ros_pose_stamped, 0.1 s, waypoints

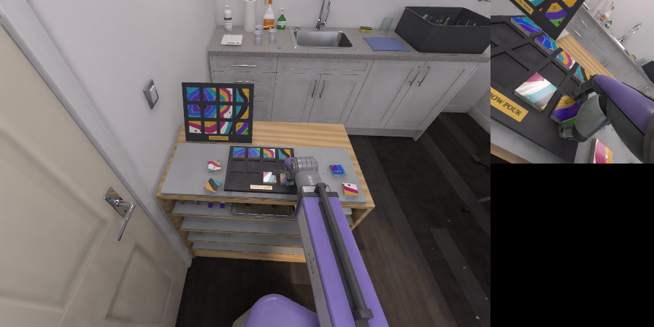R 581 285 42, 0 0 -100, 92 40 0, 51, tips 15 14 122, 24 80 123, 6 80 123, -7 28 64, -17 31 57. Base. Camera 25 206 751, 58 29 -76, 45 -90 0
pose: {position: {x: 0.5806, y: 0.2849, z: 0.0418}, orientation: {x: 0.548, y: 0.836, z: 0.001, w: 0.000}}
gripper: {position: 0.0507}
thumb: {thumb_x: 0.0154, thumb_y: 0.0139, thumb_z: 0.1221}
index: {index_x: 0.0236, index_y: 0.0796, index_z: 0.1229}
middle: {middle_x: 0.0058, middle_y: 0.0796, middle_z: 0.1228}
ring: {ring_x: -0.0074, ring_y: 0.0283, ring_z: 0.0644}
little: {little_x: -0.0165, little_y: 0.0308, little_z: 0.0565}
base: {forward: 0.0000, left: 0.0000, turn_left: 0.000}

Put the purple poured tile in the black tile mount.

pose: {position: {x: 0.5806, y: 0.2847, z: 0.0407}, orientation: {x: 0.548, y: 0.836, z: 0.002, w: 0.001}}
gripper: {position: 0.0573}
thumb: {thumb_x: 0.0157, thumb_y: 0.0089, thumb_z: 0.1220}
index: {index_x: 0.0236, index_y: 0.0839, index_z: 0.1229}
middle: {middle_x: 0.0058, middle_y: 0.0839, middle_z: 0.1230}
ring: {ring_x: -0.0076, ring_y: 0.0283, ring_z: 0.0643}
little: {little_x: -0.0170, little_y: 0.0308, little_z: 0.0560}
base: {forward: -0.0006, left: -0.0001, turn_left: 0.000}
